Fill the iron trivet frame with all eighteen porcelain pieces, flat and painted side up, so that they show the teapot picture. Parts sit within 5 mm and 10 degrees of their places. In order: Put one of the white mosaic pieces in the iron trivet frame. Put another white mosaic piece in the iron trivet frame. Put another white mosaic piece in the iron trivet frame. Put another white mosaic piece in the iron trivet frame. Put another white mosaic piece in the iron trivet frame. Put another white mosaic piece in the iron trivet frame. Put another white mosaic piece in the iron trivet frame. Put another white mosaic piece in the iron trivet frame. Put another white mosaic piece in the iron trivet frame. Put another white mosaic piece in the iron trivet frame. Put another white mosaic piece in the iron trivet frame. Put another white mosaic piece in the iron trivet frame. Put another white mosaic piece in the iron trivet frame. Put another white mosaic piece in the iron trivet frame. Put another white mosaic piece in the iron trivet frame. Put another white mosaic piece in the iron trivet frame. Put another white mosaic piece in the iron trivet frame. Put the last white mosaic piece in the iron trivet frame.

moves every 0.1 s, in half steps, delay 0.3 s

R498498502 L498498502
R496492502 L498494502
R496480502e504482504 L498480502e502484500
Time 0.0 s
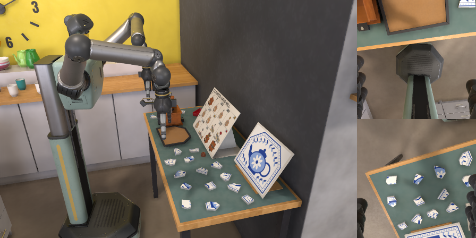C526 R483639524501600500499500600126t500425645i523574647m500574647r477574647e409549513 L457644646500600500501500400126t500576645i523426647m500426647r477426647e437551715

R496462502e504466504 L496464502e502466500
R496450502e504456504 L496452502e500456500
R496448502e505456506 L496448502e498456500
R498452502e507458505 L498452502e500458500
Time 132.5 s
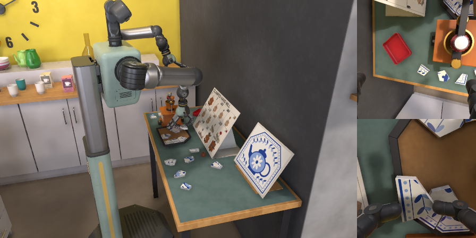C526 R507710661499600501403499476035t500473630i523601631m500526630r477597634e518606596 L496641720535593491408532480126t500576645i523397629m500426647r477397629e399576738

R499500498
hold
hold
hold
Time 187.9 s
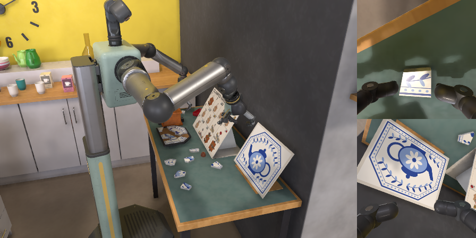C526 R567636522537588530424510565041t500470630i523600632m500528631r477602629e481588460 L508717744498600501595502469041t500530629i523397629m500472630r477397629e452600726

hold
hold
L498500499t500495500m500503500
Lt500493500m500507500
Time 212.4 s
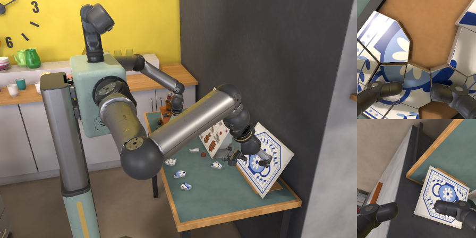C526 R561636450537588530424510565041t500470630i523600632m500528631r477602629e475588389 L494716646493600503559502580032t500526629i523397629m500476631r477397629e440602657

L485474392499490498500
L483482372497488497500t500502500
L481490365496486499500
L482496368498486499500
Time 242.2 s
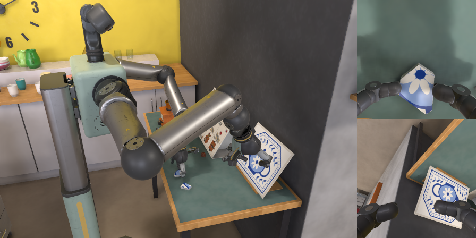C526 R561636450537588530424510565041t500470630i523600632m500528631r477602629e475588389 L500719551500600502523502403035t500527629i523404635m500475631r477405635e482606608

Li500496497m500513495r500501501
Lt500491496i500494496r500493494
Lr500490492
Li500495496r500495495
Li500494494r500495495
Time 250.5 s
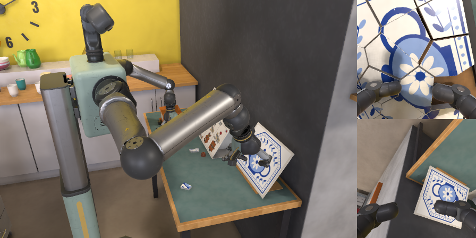C526 R561636450537588530424510565041t500470630i523600632m500528631r477602629e475588389 L488716654503600491401504514035t500527629i523396628m500475631r477402633e421609662

Lr500496496
hold
Lr500497497
hold
hold
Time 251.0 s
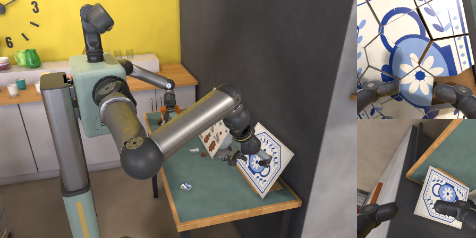C526 R561636450537588530424510565041t500470630i523600632m500528631r477602629e475588389 L488716654503600491401504514040t500530629i523397629m500472631r477400631e421609662

L500490494502500499500t500503500m500498499
L501478484e503486503
L503470459502502501500
L507470431502506501500
L512476399502508501500m500499500
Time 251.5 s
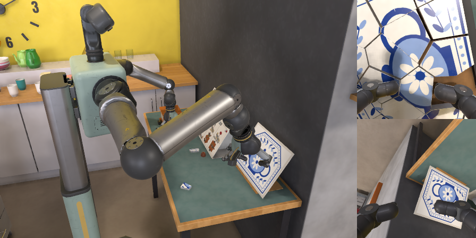C526 R561636450537588530424510565041t500470630i523600632m500528631r477602629e475588389 L488715654503600491401504514041t500530629i523397629m500471631r477398629e421609662

L515482384502508499500
L513488375502510499500
L513492375502512501500e564518473
L515494375502512501500e573520465
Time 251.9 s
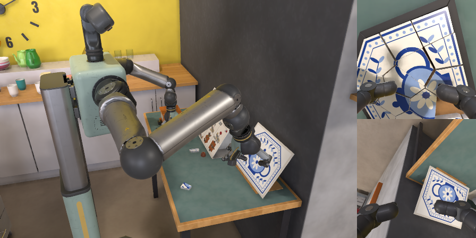C526 R561636450537588530424510565041t500470630i523600632m500528631r477602629e475588389 L490710640503600493402504517045t500532629i523397629m500470630r477398629e423608662

L516494373500512500500e583508459
L514496373500512500500e589502451
L513498375502512501500e598492441
L514500373502512499500e597496430
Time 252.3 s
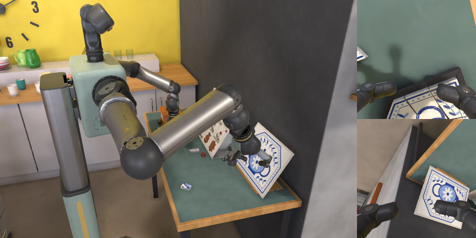C526 R561636450537588530424510565041t500470630i523600632m500528631r477602629e475588389 L493708616503600494403504524046t500533629i523397629m500469630r477398629e436612656

L515498375502512499500e596488421
L512500379500512500500e588492411
L513500375500510500500e583494401
L513504375500510500500e577494391
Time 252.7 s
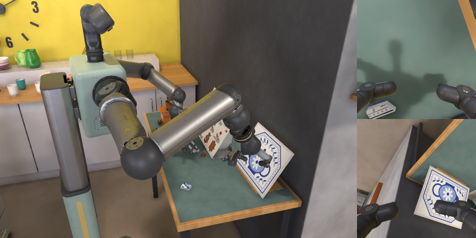C526 R561636450537588530424510565041t500470630i523600632m500528631r477602629e475588389 L498708585502600496406504534046t500533629i523397629m500469630r477398629e456611644

L513506377502512499500e564502385
L515508377502512499500e550510383
L513510377500512500500
L512512393501510498500
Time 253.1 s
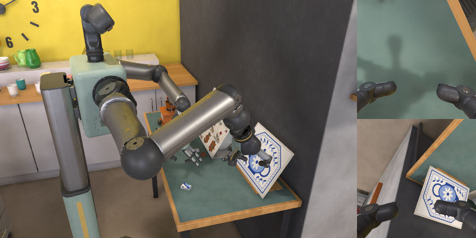C526 R561636450537588530424510565041t500470630i523600632m500528631r477602629e475588389 L501708557502600496409503542046t500533629i523397629m500469630r477398629e475609623

L508514415501506498500
L504516443501504498500
L501514469500504500500
L499506489500502500500
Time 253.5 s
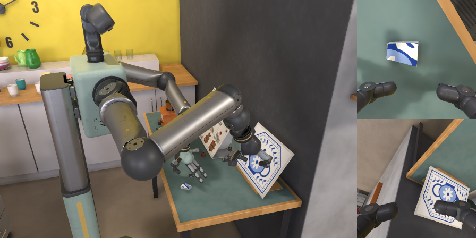C526 R561636450537588530424510565041t500470630i523600632m500528631r477602629e475588389 L505711532502600498413502549046t500533629i523397629m500469630r477398629e483612598

hold
hold
hold
hold
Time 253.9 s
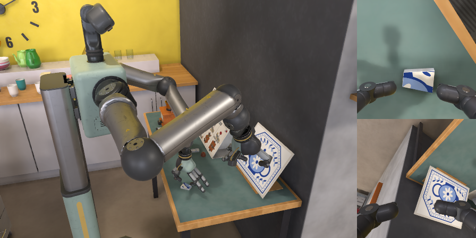C526 R561636450537588530424510565041t500470630i523600632m500528631r477602629e475588389 L506714523501600499414502551046t500533629i523397629m500469630r477398629e484615588

hold
L498500501
L497500503
hold
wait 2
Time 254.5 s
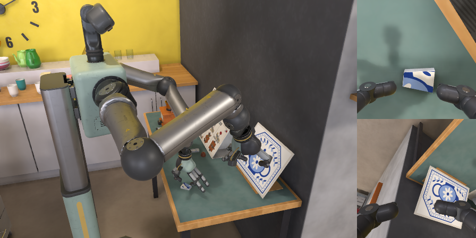C526 R561636450537588530424510565041t500470630i523600632m500528631r477602629e475588389 L506714523502600499414502551046t500533629i523397629m500469630r477398629e484615588

L498510501
L497522503
L496526505
L497520503
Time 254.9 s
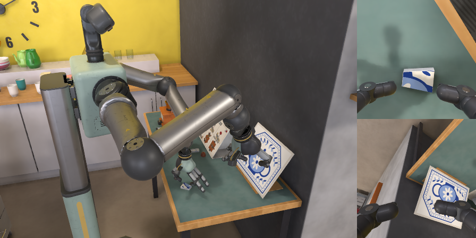C526 R561636450537588530424510565041t500470630i523600632m500528631r477602629e475588389 L506714523502600499414502551046t500533629i523397629m500469630r477398629e484615589

L498512501
hold
hold
hold
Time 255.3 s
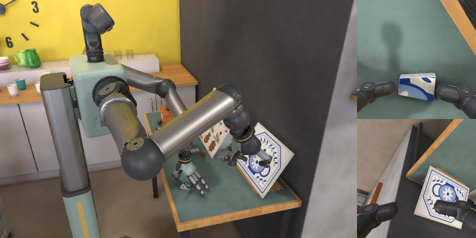C526 R561636450537588530424510565041t500470630i523600632m500528631r477602629e475588389 L506720524501600499414502551046t500533629i523397629m500469630r477398629e483617588

L498500501t500494500m500503500
L499502502t500493500m500507500
Lm500510500
Lt500499499m500502499
Lt500497498i500502501m500504498r500502502
Li500503502r500504504
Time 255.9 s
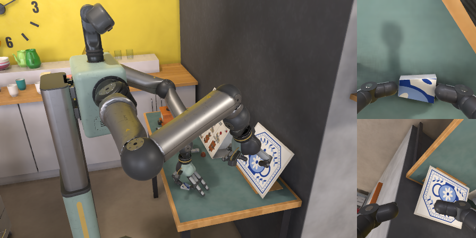C526 R561636450537588530424510565041t500470630i523600632m500528631r477602629e475588389 L506720524502600499414502551040t500529629i523397629m500472630r477398629e483618588

Lt500496499i500503502m500505499r500505504
Lt500495499i500504503m500506499
L496496501m500507498
L498492501t500494498i500503503m500508497r500503502
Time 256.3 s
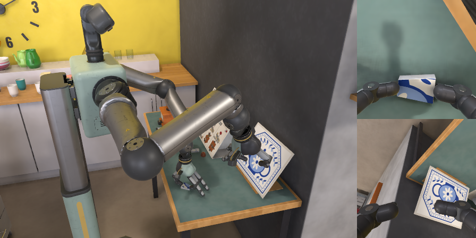C526 R561636450537588530424510565041t500470630i523600632m500528631r477602629e475588389 L506720524502600499414502551039t500529629i523400631m500473630r477399630e483618588

L498486499i500503503m500509497r500503503
L498484501i500504503m500510496r500504503
L498488501t500493497i500504503m500511496
Li500503502m500512495r500501501
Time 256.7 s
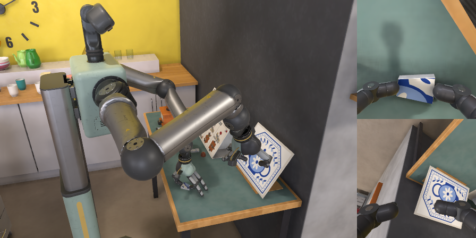C526 R561636450537588530424510565041t500470630i523600632m500528631r477602629e475588389 L506720524502600499414502551038t500528629i523403633m500472631r477403634e483618588

Lt500492497i500503502m500513495r500502501
hold
Lt500491496i500493495m500514494r500493494
Li500488490r500488490
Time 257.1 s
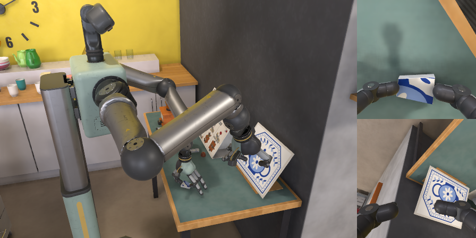C526 R561636450537588530424510565041t500470630i523600632m500528631r477602629e475588389 L506718524502600499414502551038t500528629i523407637m500472630r477406636e483617588

hold
hold
hold
hold
hold
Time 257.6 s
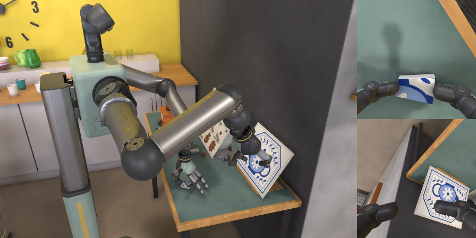C526 R561636450537588530424510565041t500470630i523600632m500528631r477602629e475588389 L506718524502600499414502551038t500528629i523399630m500472630r477399630e483617588

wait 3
L498488508500502500500
L494476519499504502500e506480514
L488470549501510502500
L482468578501516502500
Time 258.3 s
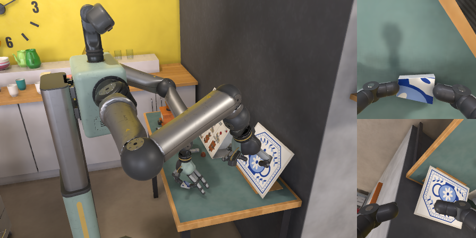C526 R561636450537588530424510565041t500470630i523600632m500528631r477602629e475588389 L506717524502600499414502552038t500528629i523397628m500472630r477397628e483617588

L478470604499520502500
L473472621499524504500
L472478627499526504500e468460610
L472480625499526502500
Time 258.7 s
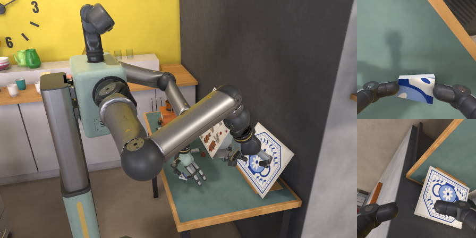C526 R561636450537588530424510565041t500470630i523600632m500528631r477602629e475588389 L504711536500600499419501559038t500528629i523397628m500472630r477397628e483612598

L472480627499526502500
L472484627501526504500
L474488628499526504500
L472492625499526504500e434468579
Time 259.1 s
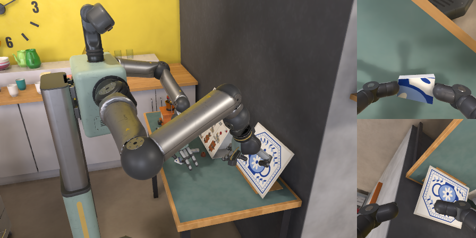C526 R561636450537588530424510565041t500470630i523600632m500528631r477602629e475588389 L498706563498600498432500574038t500528629i523397628m500472630r477397628e476604623

L472494627499526502500e429468571
L474496628499526502500e425472566
L471500629499526504500e423476559
L472502625499526504500e428484546
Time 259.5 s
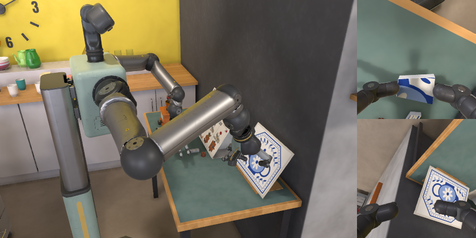C526 R561636450537588530424510565041t500470630i523600632m500528631r477602629e475588389 L492704591496600499448499586038t500528629i523397628m500472630r477397628e461598643

L473506630499526502500e430482540
L473510630499526502500e434484533
L473512630499526502500e440490526
L472512625497526503500e446500520
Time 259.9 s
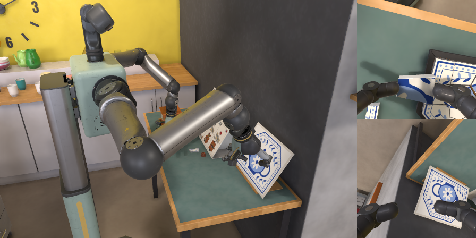C526 R561636450537588530424510565041t500470630i523600632m500528631r477602629e475588389 L486704619493600498466499594038t500528629i523397628m500472630r477397628e444592656

L476516612497524503500e459512513
L480518590499520502500
L484520562501514502500
L492514533501508502500
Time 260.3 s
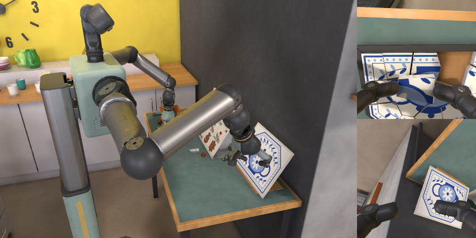C526 R561636450537588530424510565041t500470630i523600632m500528631r477602629e475588389 L480707646491600498484501599038t500528629i523397628m500472630r477397628e431591662

L497508512
hold
hold
hold
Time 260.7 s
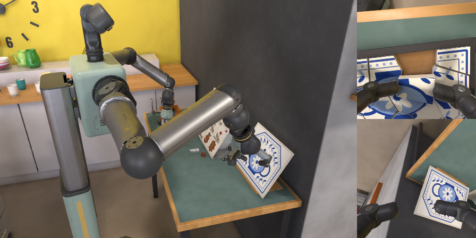C526 R561636450537588530424510565041t500470630i523600632m500528631r477602629e475588389 L478711658489599499494501600038t500528629i523397628m500472630r477397628e428593663

hold
hold
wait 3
L500504500
L500508500
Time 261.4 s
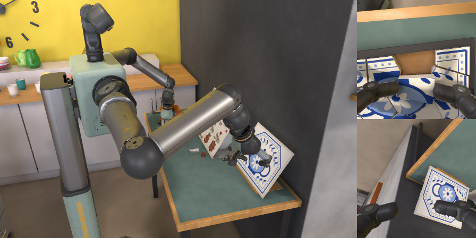C526 R561636450537588530424510565041t500470630i523600632m500528631r477602629e475588389 L478711658489599499494500600038t500528629i523397628m500472630r477397628e428593663

L501510498
L500510500
hold
hold
hold
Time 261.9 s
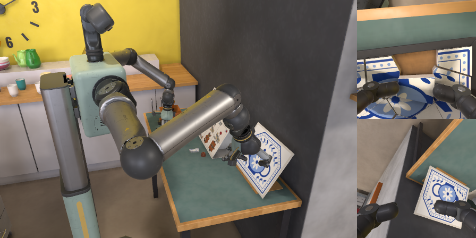C526 R561636450537588530424510565041t500470630i523600632m500528631r477602629e475588389 L478713658489599499494500600038t500528629i523397628m500472630r477397628e429594663

L496498499498500499500
hold
hold
hold
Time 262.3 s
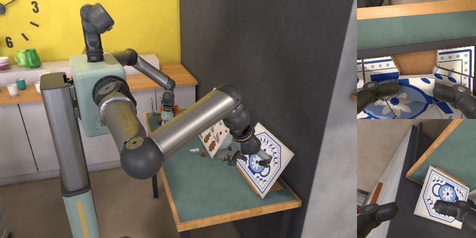C526 R561636450537588530424510565041t500470630i523600632m500528631r477602629e475588389 L478714658489599499494500600038t500528629i523397628m500472630r477397628e430594663

L498500499
L498502499
L498504499
L498508499
L498508499
